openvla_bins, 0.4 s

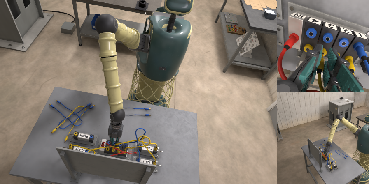R -150 322 1234, -15 84 52, 98 17 -1, 13. Base. Camera 1299, 11 -60 -79

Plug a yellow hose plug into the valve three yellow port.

127 130 132 128 128 128 15 128 128 128
